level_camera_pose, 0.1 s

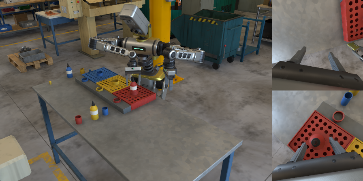R -50 787 1563, 0 89 -46, -100 0 1, 76. L 174 702 1360, 0 100 0, -17 0 99, 75. Base. Camera 904, -2 47 88, 100 4 0
R488697641500589454400500501076 L543676590500600500483500599075 B500500500

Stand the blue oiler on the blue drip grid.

R487689645500589454400500501076
